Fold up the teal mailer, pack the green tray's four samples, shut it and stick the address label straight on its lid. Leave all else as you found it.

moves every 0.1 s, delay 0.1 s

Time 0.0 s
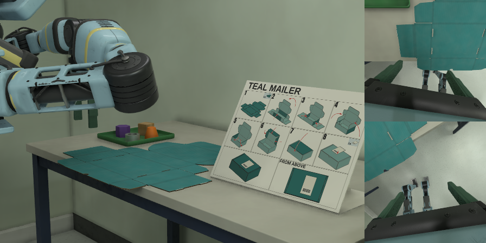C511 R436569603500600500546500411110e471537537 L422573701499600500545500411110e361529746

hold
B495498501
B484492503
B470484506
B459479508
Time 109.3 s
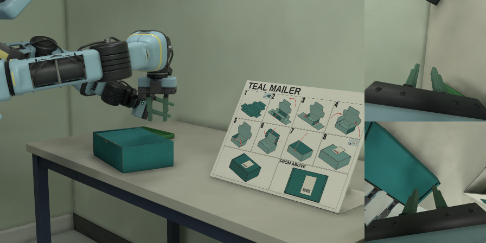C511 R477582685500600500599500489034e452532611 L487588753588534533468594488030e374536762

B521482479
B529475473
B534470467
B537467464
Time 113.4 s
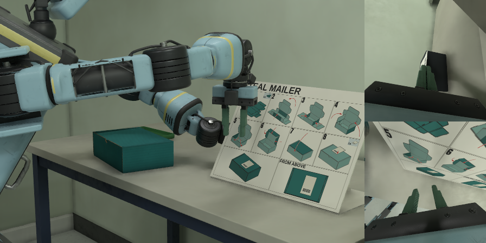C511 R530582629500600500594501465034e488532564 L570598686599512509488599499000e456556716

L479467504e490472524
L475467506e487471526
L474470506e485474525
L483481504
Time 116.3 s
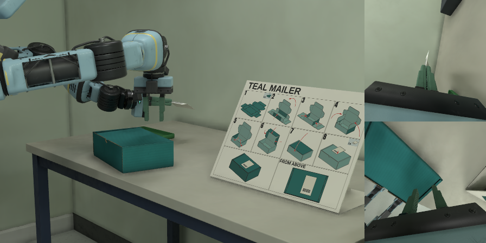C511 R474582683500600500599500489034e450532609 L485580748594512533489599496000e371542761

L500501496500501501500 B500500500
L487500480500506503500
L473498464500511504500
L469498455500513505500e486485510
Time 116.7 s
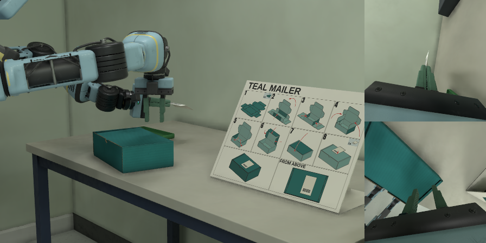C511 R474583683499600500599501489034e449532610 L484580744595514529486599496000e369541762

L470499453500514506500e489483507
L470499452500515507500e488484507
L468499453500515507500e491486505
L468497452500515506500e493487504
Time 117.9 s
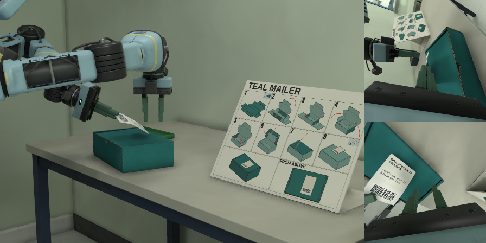C511 R474582683500600500599501489034e449532610 L446581689589537474464593511000e363527765

hold
L501501500499500500500
L505503501495499497500
R499501502500502500500 L509505502491499494500
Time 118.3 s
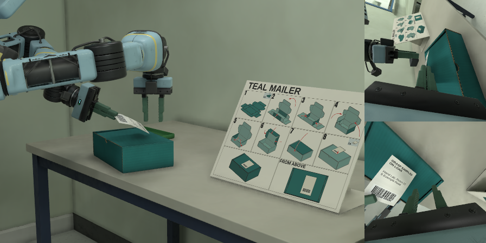C511 R474582683500600500599501489034e449532610 L446581689589537474464593511000e363527765

R496505510501510499500 L510507503489499493500
R493510518501519498500 L509508503489499494500
R492512523502523497500 L503512501492499498500
R492512523502524497500 L498516499495500503500e500511500
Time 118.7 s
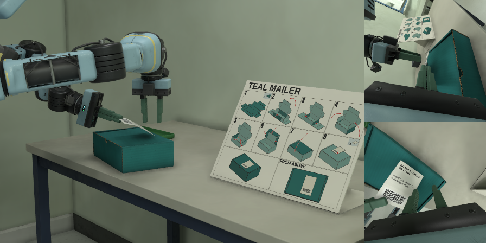C511 R472584687501600501597499475034e448533613 L449584690592526471472596496000e362541768

R492512522502524497500 L496517498497500505500e502503499
R492511521502522498500 L495517497497499506500
R495507514502514499500 L496512499498499504500
hold
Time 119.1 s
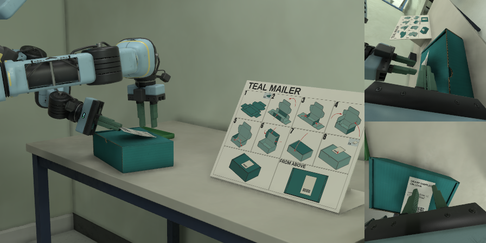C511 R469590697505600503582497443034e445536621 L448591689591529470466594490000e362545767

hold
hold
R500510500
R500520500e501508501 L500500500
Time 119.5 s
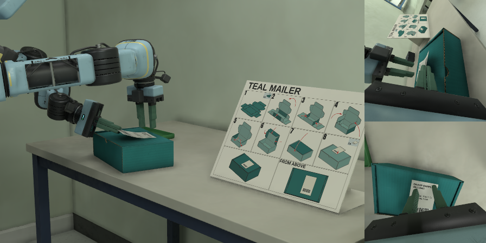C511 R468590698506600504580498439034e445536621 L448592689590530470465593489000e362546767

R500521499e501507501
R500514500 L500500499500500500513
R500507500
L500501500
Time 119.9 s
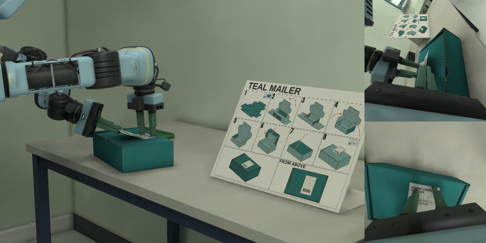C511 R468596698506600504580498440034e445539621 L448592689590530470465593489003e362546767

hold
R501506500499500499500 L498500500
L488498494
L478495493
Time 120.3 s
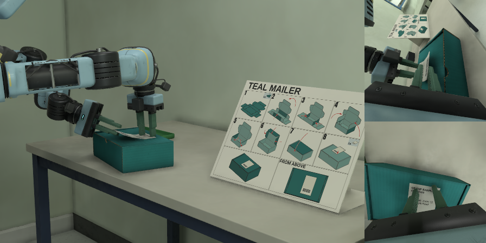C511 R468597698505600504580498440034e445539621 L447592689590530470465593489013e362546767

L473490509
R500505500 L474485531e459486522
R501498500 L478483546e446480525
R499490499499497500500 L484483551
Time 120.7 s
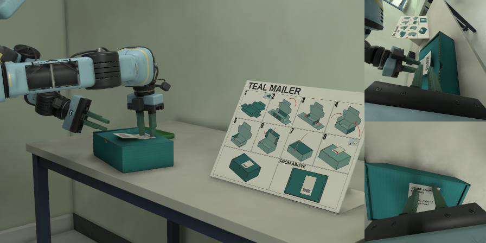C511 R468597698506600504580498440034e445539621 L437588693590530470465593489013e352543773

R489487496499484500500 L487484553
R478489492498471501500 L489485550
R473495488497464502500 L493490532
R474500487498464502500e506496485
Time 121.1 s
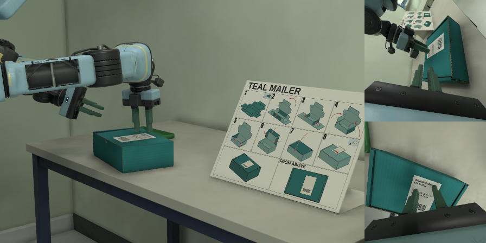C511 R463593696505600503591497459034e446537619 L431581715590530470465593489013e327538781

R479508488498470502500
R485513491498479501500
R491515496499489501500
R497512499
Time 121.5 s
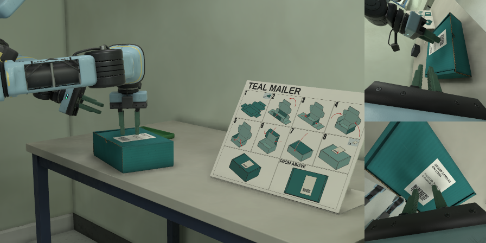C511 R454595691502600501600498502034e448537613 L430580718590530470465593489013e324537781

R500507500
hold
hold
hold
hold
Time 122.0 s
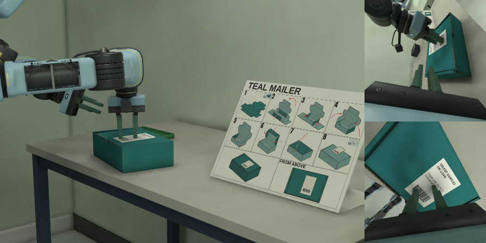C511 R453597691502600502600498506034e449538613 L430580718590530470465593489013e324537781

L501501501
L502501501
hold
L501500501
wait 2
R503486493502510499540 L497498506500500500540
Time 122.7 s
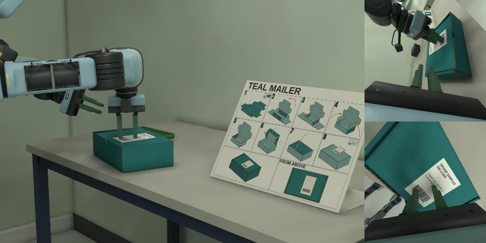C511 R453597691502600502600498506034e449538613 L430580718590530470465593489013e325537781

R507469484504520497540 L494496512500500500540
R515466471506523496540e509478462 L492495514500500500540
R520478461506522496540 L492495514500500500540
R524486456505521496540 L493496514500500500540
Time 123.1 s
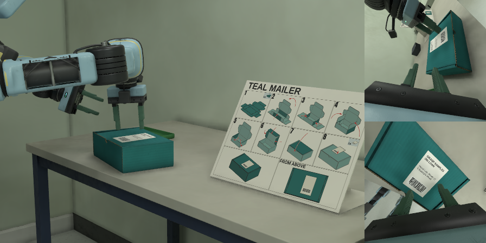C511 R457588685507600506598494483069e451533603 L428579722590530470465593489043e319537781

R526488456505520496500 L493495514500500500540
R525489456505519497500 L492496514500500500538
R525489456505520497500e498496455 L492496514
R525489456505520496500 L493495514
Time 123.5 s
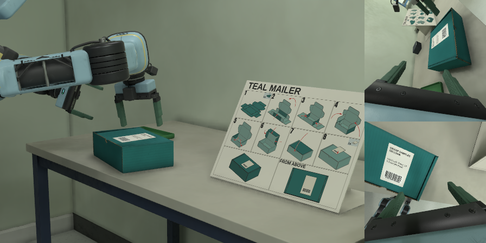C511 R467582666515598511588492454109e453531582 L425577728590530470465593489101e311536781

R524490459504518496500 L494495513
R515495474502512498500 L496498509
R505498491
hold
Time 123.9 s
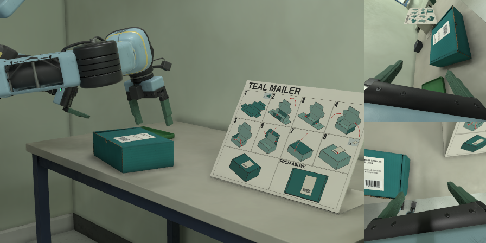C511 R477578649523597512573491433109e451530566 L422575733590530470465593489110e306535781

hold
hold
hold
L499500499
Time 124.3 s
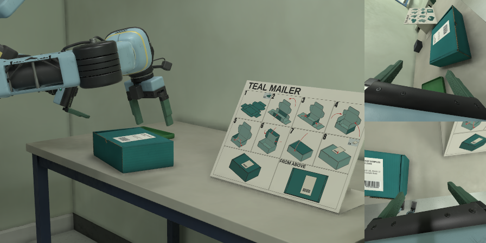C511 R477578649523597512573491432109e451530566 L422575733590530470465593489110e306535781

hold
hold
hold
hold
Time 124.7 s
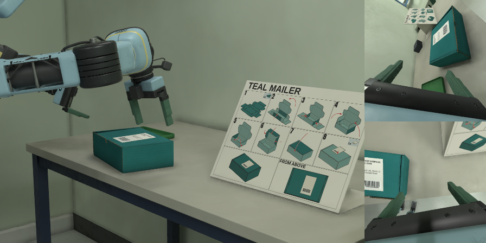C511 R477578649523597512573491432109e451530566 L422575733590530470465593489110e305535781

hold
hold
hold
hold
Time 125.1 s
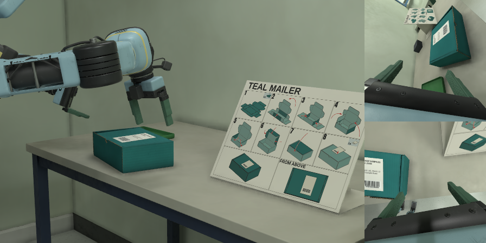C511 R477578649523597512573491432109e451530566 L422575733590530470465593489110e305535781

hold
hold
hold
hold
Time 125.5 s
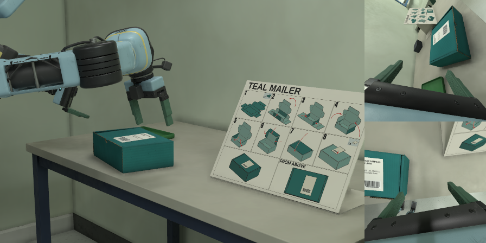C511 R477578649523597512573491432109e451530566 L422575733590530470465593489110e305535781

done
